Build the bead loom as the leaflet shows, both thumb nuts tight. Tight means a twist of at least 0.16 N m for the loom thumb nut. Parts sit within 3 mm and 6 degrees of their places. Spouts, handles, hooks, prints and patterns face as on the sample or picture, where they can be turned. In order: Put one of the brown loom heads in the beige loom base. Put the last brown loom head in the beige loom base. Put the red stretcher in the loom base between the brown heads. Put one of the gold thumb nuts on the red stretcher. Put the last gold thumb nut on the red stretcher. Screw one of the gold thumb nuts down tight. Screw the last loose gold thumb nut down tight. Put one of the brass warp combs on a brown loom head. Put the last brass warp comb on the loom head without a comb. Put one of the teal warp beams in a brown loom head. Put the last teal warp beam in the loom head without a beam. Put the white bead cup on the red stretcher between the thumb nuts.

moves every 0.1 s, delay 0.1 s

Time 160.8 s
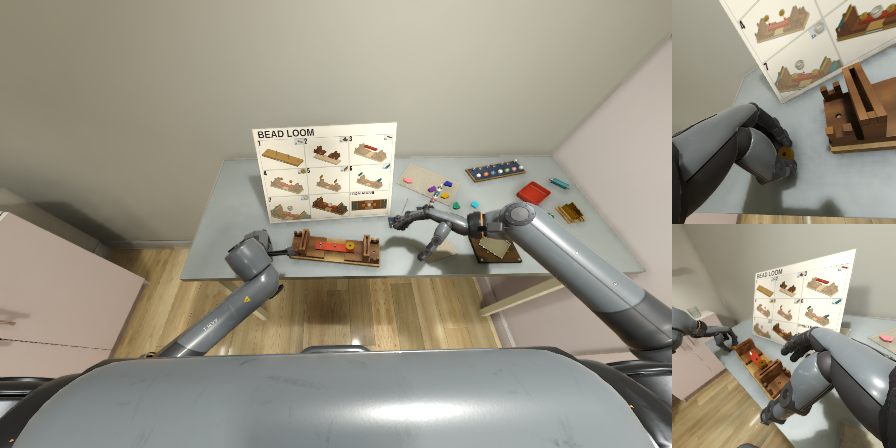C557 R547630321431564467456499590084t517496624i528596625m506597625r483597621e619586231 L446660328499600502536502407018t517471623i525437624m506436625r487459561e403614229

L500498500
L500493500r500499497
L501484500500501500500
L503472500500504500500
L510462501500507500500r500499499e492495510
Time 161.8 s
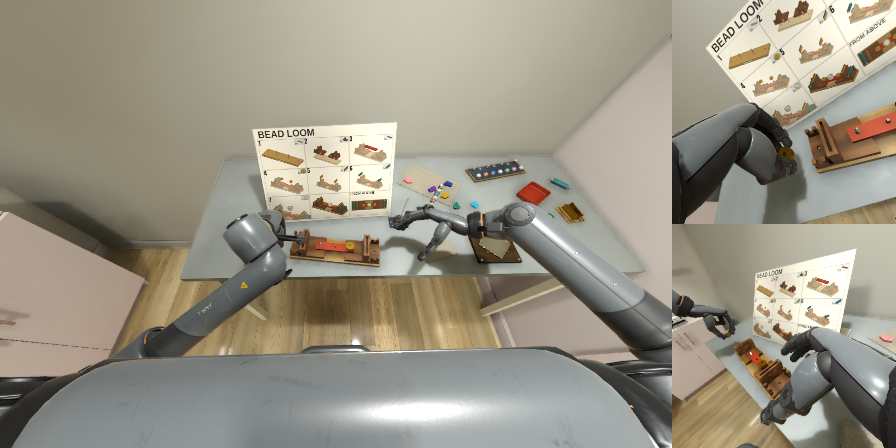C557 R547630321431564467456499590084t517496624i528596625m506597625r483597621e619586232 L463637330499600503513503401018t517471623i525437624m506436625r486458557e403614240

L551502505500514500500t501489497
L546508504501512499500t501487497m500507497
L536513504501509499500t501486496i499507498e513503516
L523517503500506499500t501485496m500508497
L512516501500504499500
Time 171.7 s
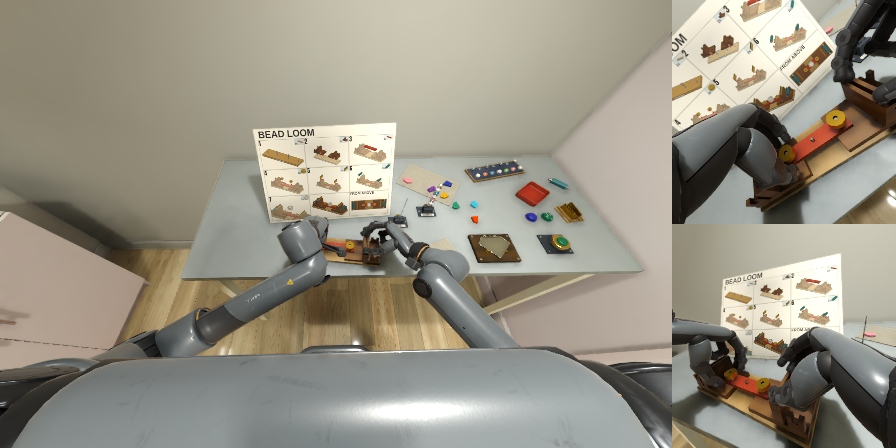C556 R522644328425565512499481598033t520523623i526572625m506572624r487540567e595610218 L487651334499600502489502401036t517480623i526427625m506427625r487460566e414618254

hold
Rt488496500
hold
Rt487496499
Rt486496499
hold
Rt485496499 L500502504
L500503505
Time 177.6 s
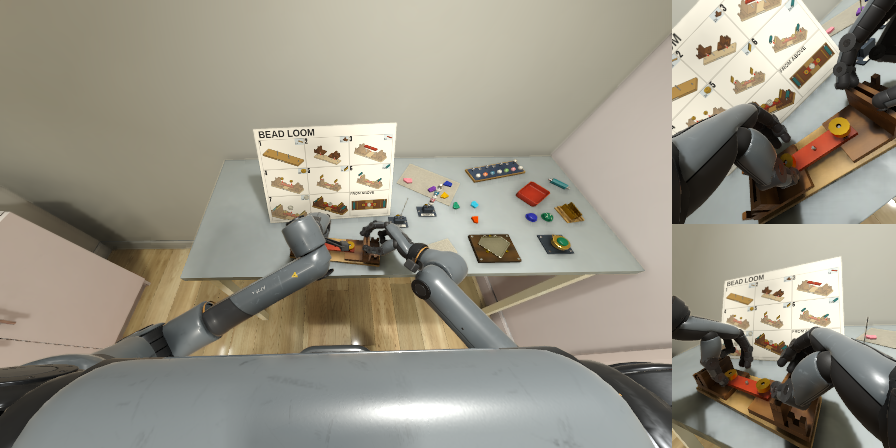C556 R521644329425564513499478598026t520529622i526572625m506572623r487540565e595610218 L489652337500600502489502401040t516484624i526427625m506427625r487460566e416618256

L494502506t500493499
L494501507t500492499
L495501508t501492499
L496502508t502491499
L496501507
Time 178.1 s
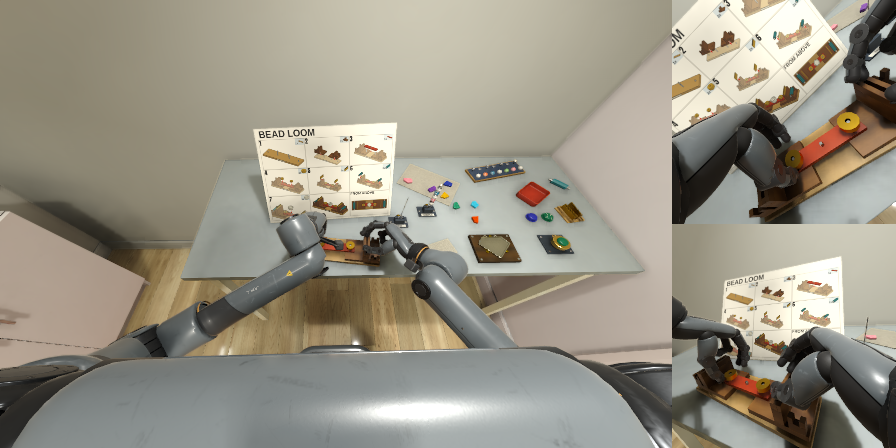C556 R522644329425564514499478598026t520529622i526572625m506572623r487540565e595610218 L486652338500600502489501401039t514482623i526427625m506427625r487460566e414617256

L497501508t503491499
L500501509
L501501510t503493499
L502501509t504494500
L502501509
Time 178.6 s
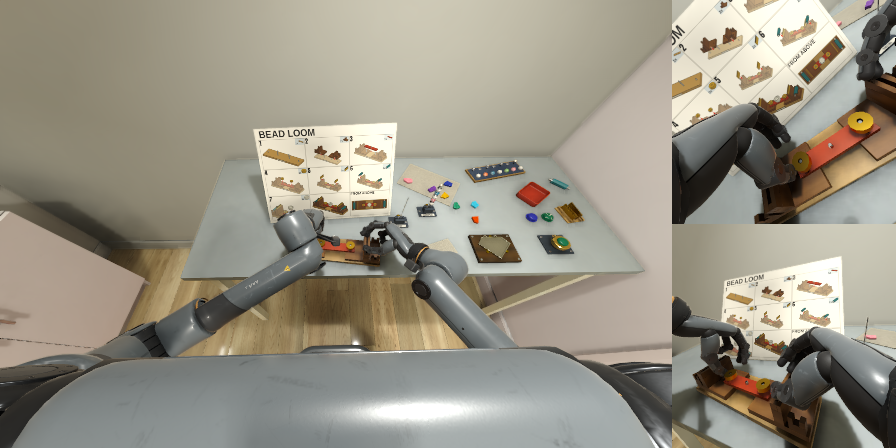C556 R522644328425564513499478598026t520529622i526572625m506572623r487540565e595610218 L484652341499600501489501401034t515478623i526427625m506427625r487460566e414617257

L502501509t504497500
L503502508t503500500
L505502507t502501500
L506501506t502502500
L506501505t502503500
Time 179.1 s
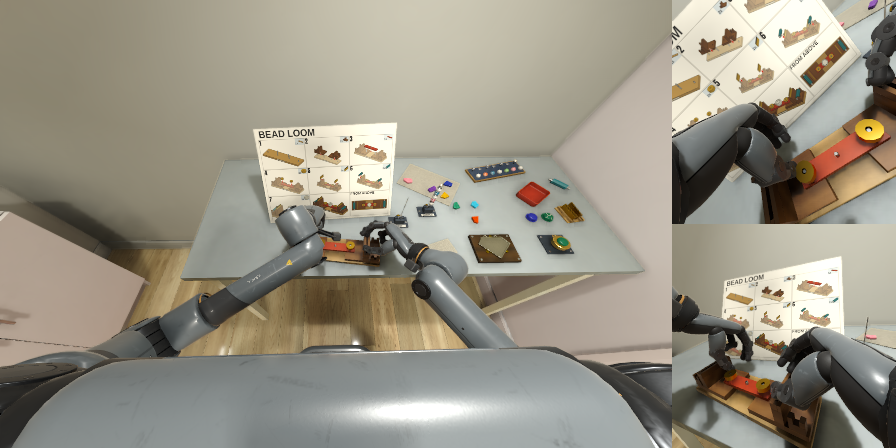C556 R522644328425564513499478598026t520529622i526572625m506572623r487540565e595610218 L485652344500600502488502401031t517475623i526427625m506427625r487460566e416617260

L506502505t502504501
L506502505t502505501
L507502504
L507502502t502505500
L507503501
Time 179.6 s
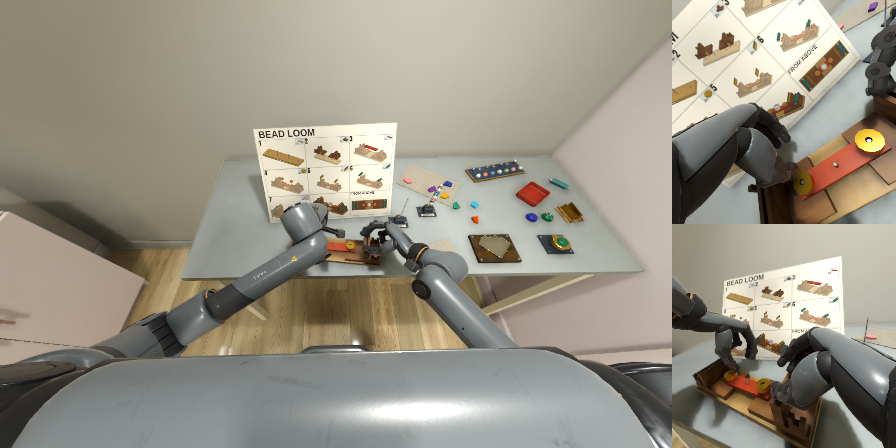C556 R522644328425564513499478598026t520529622i526572625m506571623r487540565e595610218 L488651345500600502488502401033t517477623i526427625m506427625r487460566e417617261

L507503500t501506501
L507503499
L507503498t501507501
L507503498t500508501
L505503497
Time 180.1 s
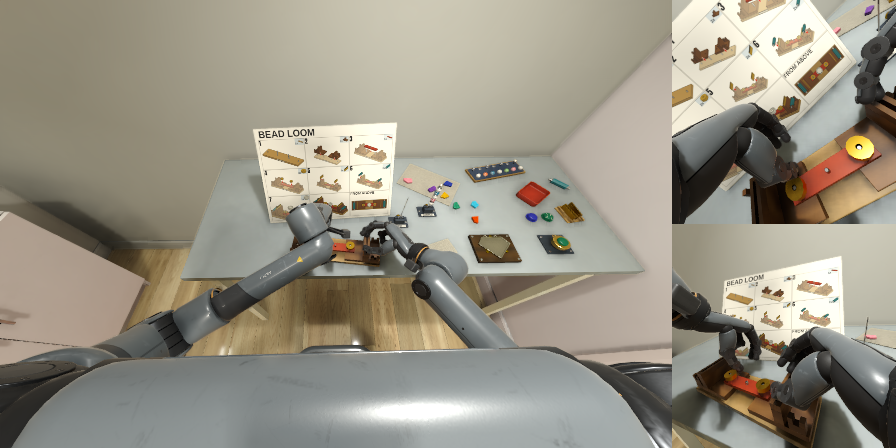C556 R522644328425564513499478598026t520529622i526572625m506571623r487540565e595610218 L491651345500600502488502401033t519477623i526427625m506427625r487460566e420617262

L503503496t499508501
L501503496
L501503495t497508500
L501503495
L500503495t496507500
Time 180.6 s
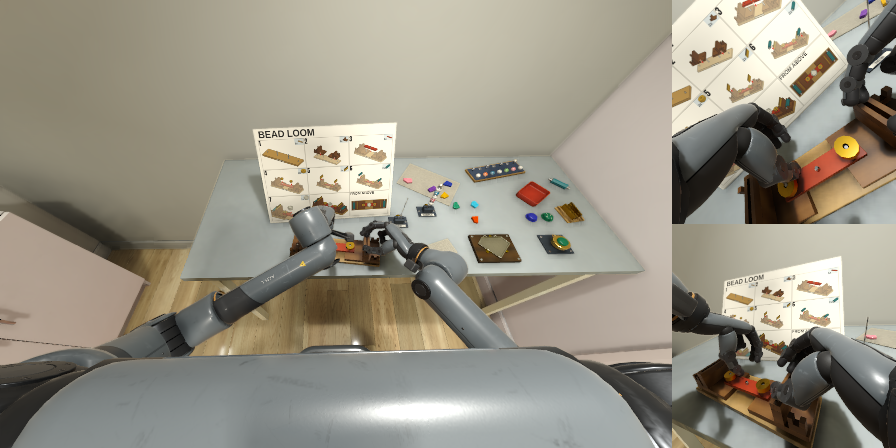C556 R521644328425564513499478598026t520529622i526572625m506571623r487540565e595610218 L493651342500600502489502401036t520480624i526427625m506427625r487460566e420618260

L499502496t496505500
L497502497t496504500
L496502497t495503500
L495502497t495501500
L495502498t496499500
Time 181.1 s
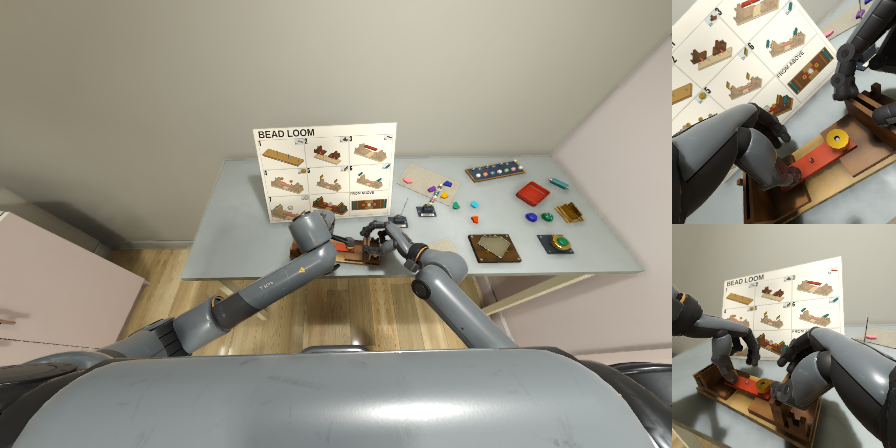C556 R521644328425564513499478598026t520529622i526572625m506571623r487540565e595610218 L492652339500600502489502401041t518484624i526427625m506427625r487460566e419618259

L495502498t496498499
L494502499t497496499
L494502501t498496499
L493502503t498495500
L493502504t499494500
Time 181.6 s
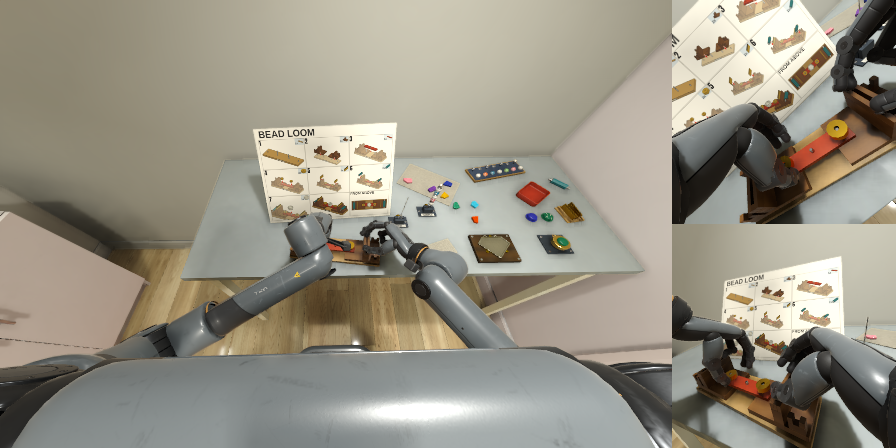C556 R521644328425564513499478598026t520529622i526572625m506572623r487540565e595610218 L490652337500600502489502401041t516484624i526427625m506427625r487460566e417618256

L493502504e493497500
L493502504t499492499e493497500
L494502504t500491499e495498500
L495502506
L496501508t501492499
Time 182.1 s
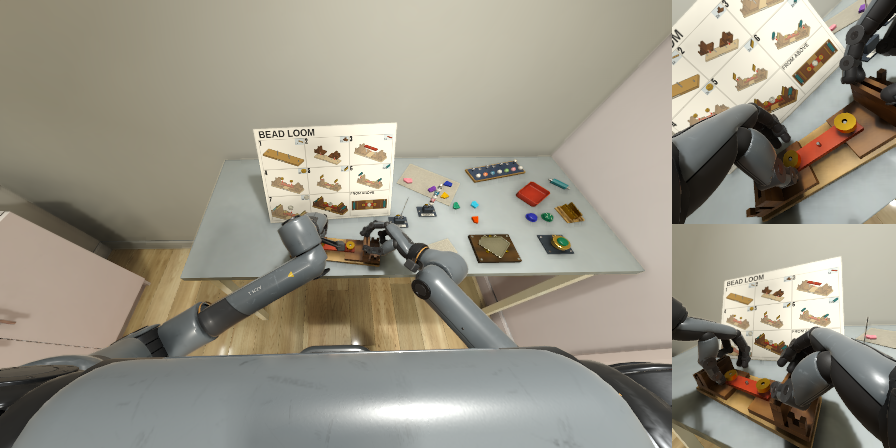C556 R522644328425564513499478598026t520529622i526572625m506572623r487540565e595610218 L487652337500600502489501401038t514482624i526427625m506427625r487460566e414617256

L497501509t502492499
L497501509t503491499
L498501509
L498501509t504491499
L500501509
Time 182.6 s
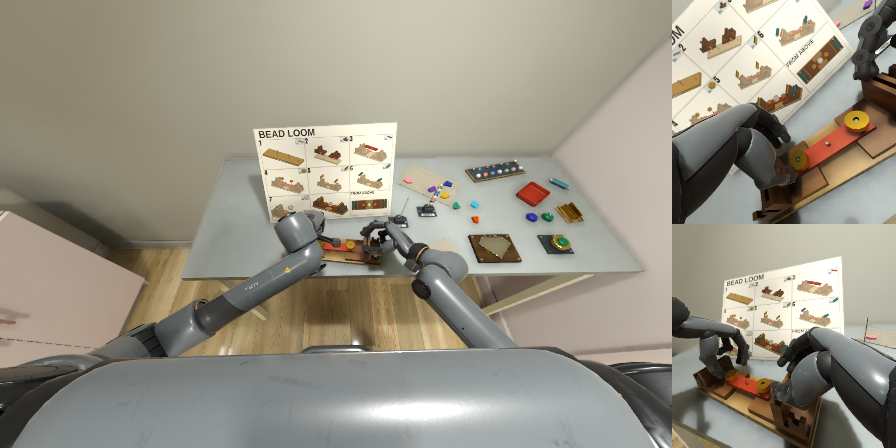C556 R522644328425564513499478598026t520529622i526572625m506572623r487540565e595610218 L485652340500600501489501401036t514480623i526427625m506427625r487460566e414617257

L502501509t504495499
L504501508
L504502508t503499500
L504502508t503501501
L504502508t503502501
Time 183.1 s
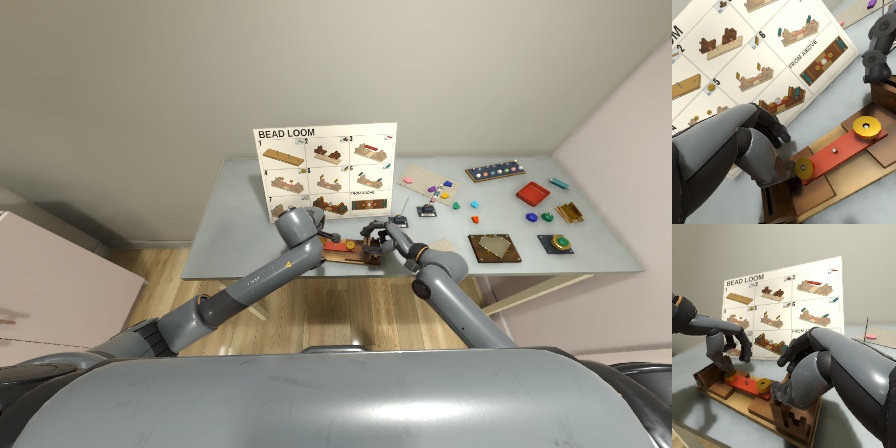C556 R522644328425564513499478598026t520529622i526572625m506572623r487540565e595610218 L485652343500600502488502401030t517474623i526427625m506427625r487460566e415616259

L504502507t503503501
L505502505t502504501
L507502504t502504500
L507502503t501505500
L507502502
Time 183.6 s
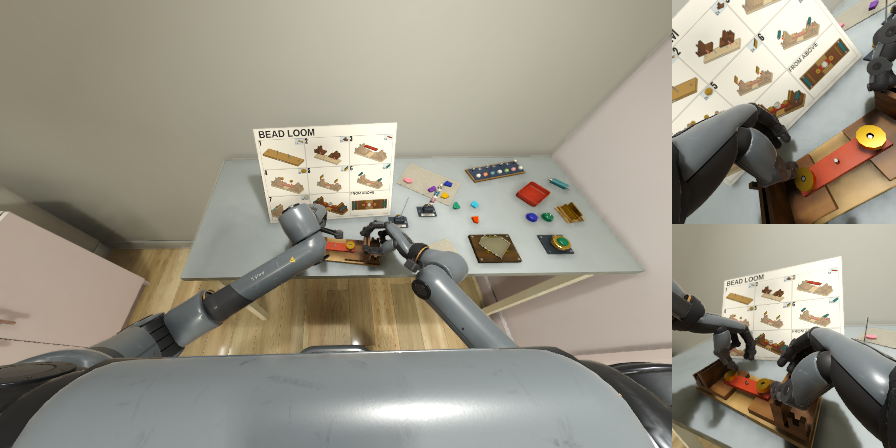C556 R522644328425564513499478598026t520529622i526572625m506572623r487540565e595610218 L487652345500600502488502401032t518476623i526427625m506427625r487460566e417617261

L508502502t501506501
L508502502t501507501
L506502500t501507501
L506503498t501507501
L506503497
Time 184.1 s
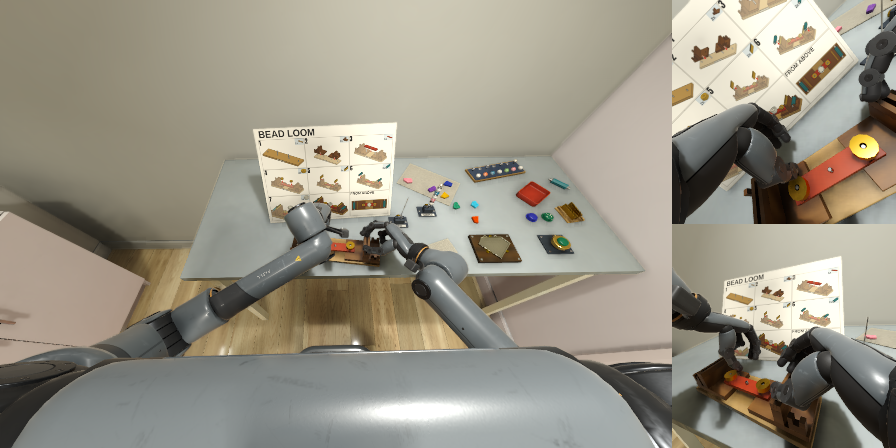C556 R522644328425564513499478598026t520529622i526572625m506571623r487540565e595610218 L490651346500600502489502401034t518477623i526427625m506427625r487460566e419617262

L506503496t500508501
L505503496t499509501
L504503497
L502503496t498509501
L500503495t497508500
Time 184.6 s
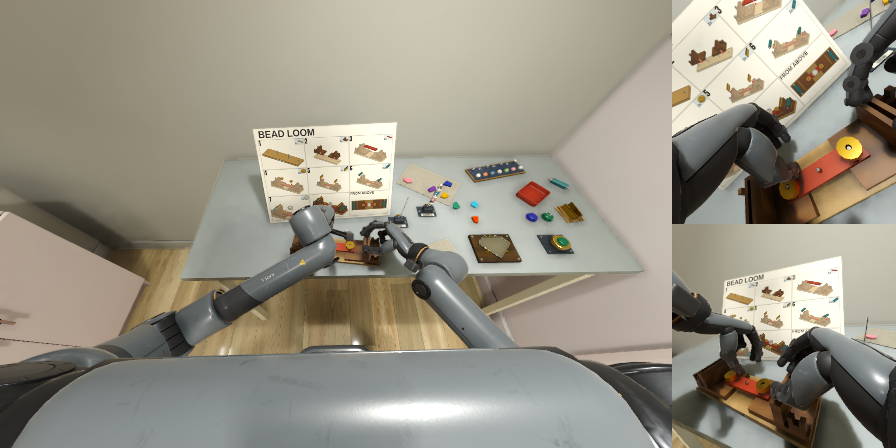C556 R521644328425564513498478598026t520529622i526572625m506571623r487540565e595610218 L492651343500600502489502401035t519478624i526427625m506427625r487460566e420618262

L499503495t496507500
L498503496
L498503496t496504500
L497503496t495503500
L496502497t495502500
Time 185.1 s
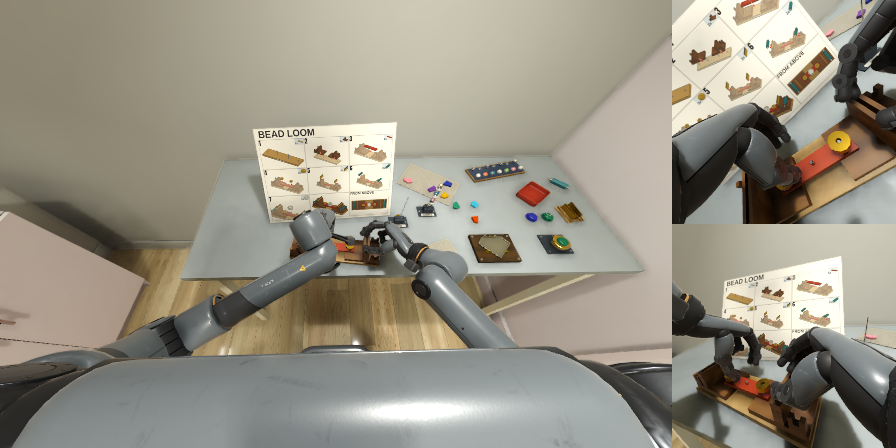C556 R521644328425564513499478598026t520529622i526572625m506571623r487540565e595610218 L493652340500600502489502401040t519483624i526427625m506427625r487460566e420618259

L495502498t496500499
L494502499t496498499
L494502500t497497499
L494502500t497496499
L494502500t498495500
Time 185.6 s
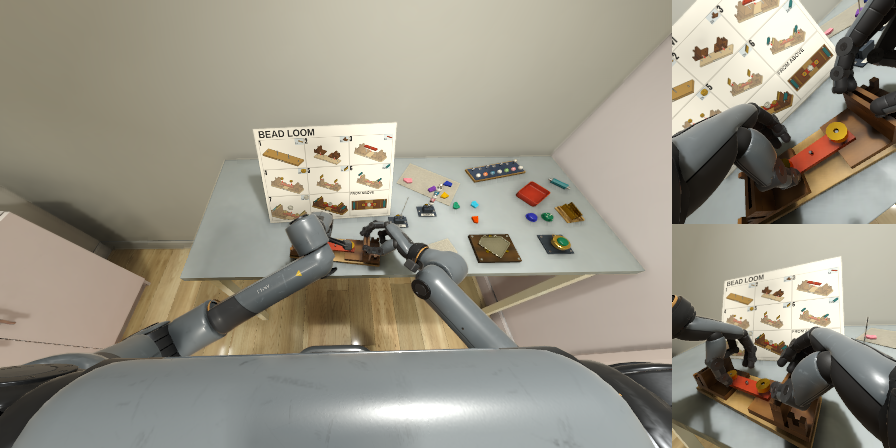C556 R521644328425564513499478598026t520529622i526572625m506572623r487540565e595610218 L491652338500600502489502401041t516485624i526427625m506427625r487460566e417618257

L493502501t498494500
L493501503t499494500
L494501505t499494499
L494502506t499493499e494496502
L494502506t500492499
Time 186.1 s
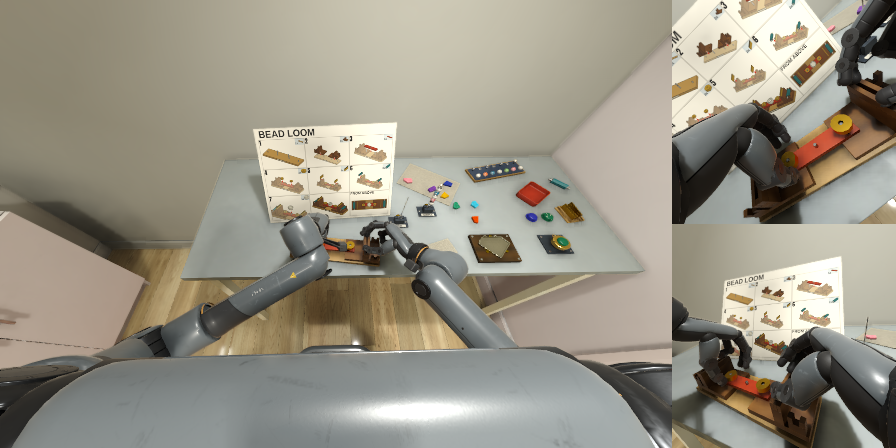C556 R522644329425564513499478598026t520529622i526572625m506572623r487540565e595610218 L488652337500600501489501401040t515483624i526427625m506427625r487460566e415617256

L494501507t501492499
L495501507t502491499
L497501507
L499501508t502492499
L499501510t503492499
